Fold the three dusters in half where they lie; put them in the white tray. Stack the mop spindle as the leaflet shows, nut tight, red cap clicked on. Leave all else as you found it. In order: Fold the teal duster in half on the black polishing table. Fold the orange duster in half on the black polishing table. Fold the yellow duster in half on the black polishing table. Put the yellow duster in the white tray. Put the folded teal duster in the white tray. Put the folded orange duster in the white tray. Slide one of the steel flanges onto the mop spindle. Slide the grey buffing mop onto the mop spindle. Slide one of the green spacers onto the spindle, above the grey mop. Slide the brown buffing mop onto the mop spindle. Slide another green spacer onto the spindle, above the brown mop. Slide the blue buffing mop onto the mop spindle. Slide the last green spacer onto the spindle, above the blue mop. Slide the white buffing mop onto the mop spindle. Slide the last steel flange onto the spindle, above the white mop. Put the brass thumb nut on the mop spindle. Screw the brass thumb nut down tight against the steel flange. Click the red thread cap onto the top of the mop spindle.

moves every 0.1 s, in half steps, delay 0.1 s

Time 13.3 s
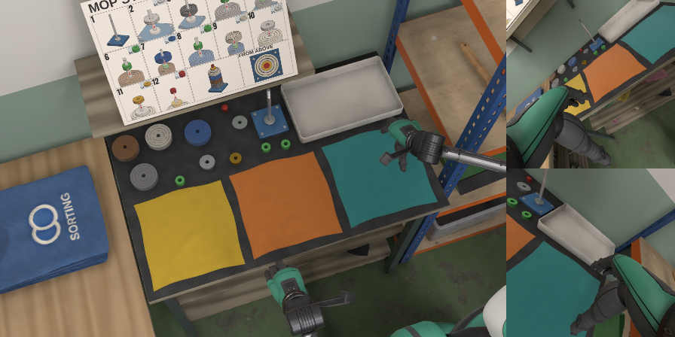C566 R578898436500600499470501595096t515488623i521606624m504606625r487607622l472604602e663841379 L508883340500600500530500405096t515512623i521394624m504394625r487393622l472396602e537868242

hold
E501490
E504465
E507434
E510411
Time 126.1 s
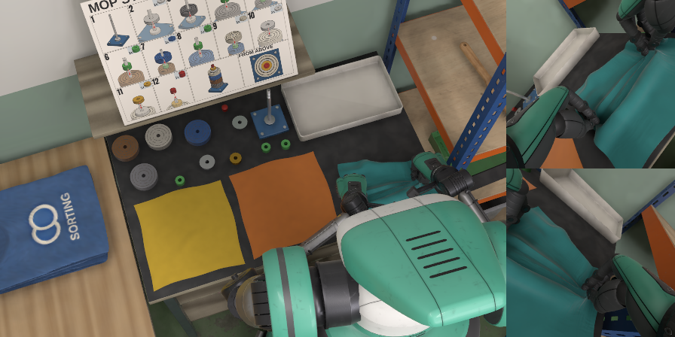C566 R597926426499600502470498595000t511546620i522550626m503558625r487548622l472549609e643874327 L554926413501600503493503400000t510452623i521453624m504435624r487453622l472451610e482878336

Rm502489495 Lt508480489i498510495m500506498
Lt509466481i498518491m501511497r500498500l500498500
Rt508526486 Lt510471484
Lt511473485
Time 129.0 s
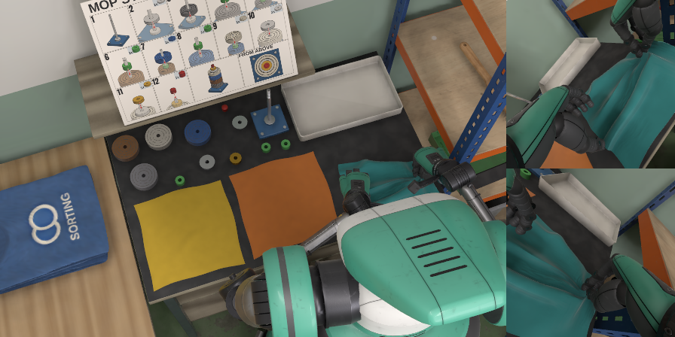C566 R596919426500600499470500595000t511546621i522551626m504558625r487548622l472549609e644874329 L555918411501600506489506401060t514491626i522416624m504415626r488416622l472414609e480877335

L504498493504502499500
L505498491504502499500t501500499i499500501
L505500489504502499500
L505500489
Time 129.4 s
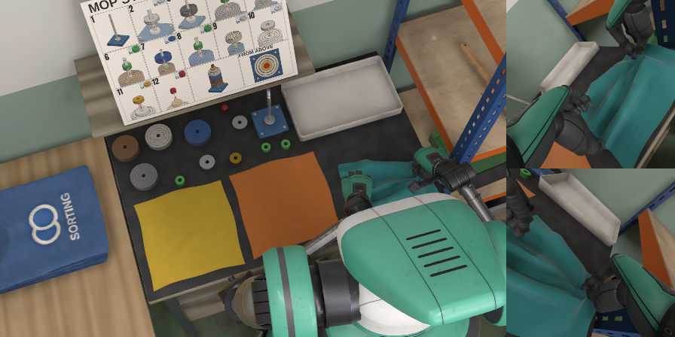C566 R597919426500600499470500595000t511546621i522551626m504558625r487548622l472549609e644874329 L556917409501600509487510401060t515490625i521415625m504415626r488415622l472413609e479878334

L503500490
L503502490
L503508488
L505512489
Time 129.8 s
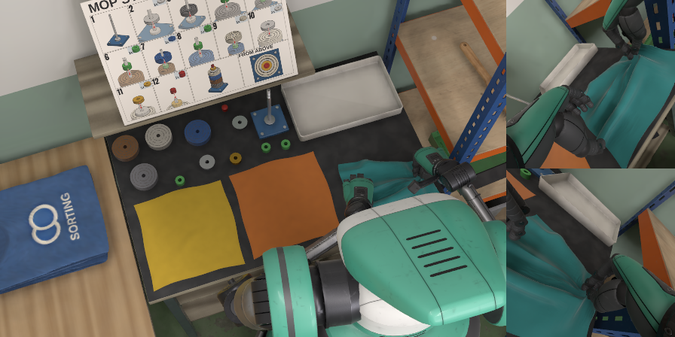C566 R597919426500600499470500595000t511546621i522551626m504558625r487548622l472549609e644874329 L557918407502599510486510401060t515491624i521415625m504415626r488415622l472413609e479878332

L503516490
L502518492
L501516496
L501514498
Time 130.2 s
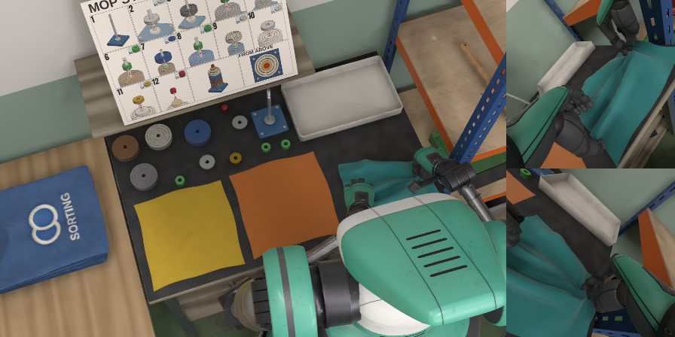C566 R597919426500600499470500595000t511546621i522551626m504558625r487548622l472549609e644874329 L558921405502599510487510401060t515491624i521415625m504415626r488415622l472413609e480878331

L500512500
L500510500
hold
hold
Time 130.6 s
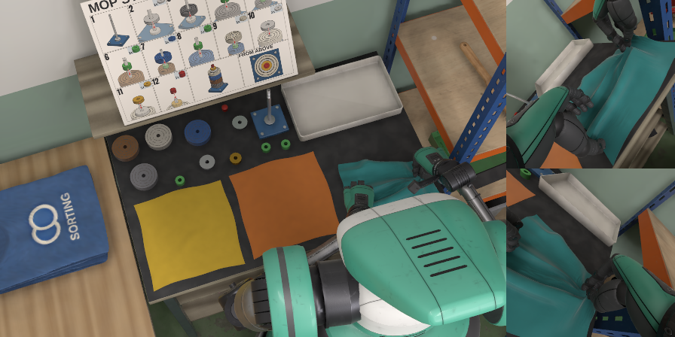C566 R596919426500600499470500595000t511546621i522551626m504558625r487548622l472549609e644874329 L558924405502599510486510401060t515491624i521415625m504415626r488415622l472413609e480878330

hold
L500500500
L500502500
hold
L500504500
L500504500
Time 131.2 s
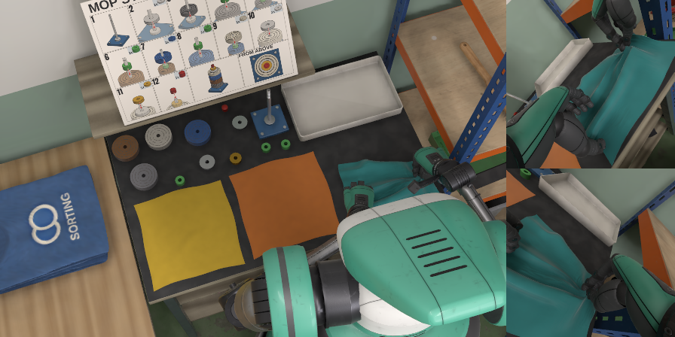C566 R597919426500600499470500595000t511546621i522551626m504558625r487548622l472549609e644874329 L558924405502599510486510401060t515491624i521415625m504415626r488415622l472413609e480878330

L500504500
hold
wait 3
L501504496502500501500
L503504488t501500501
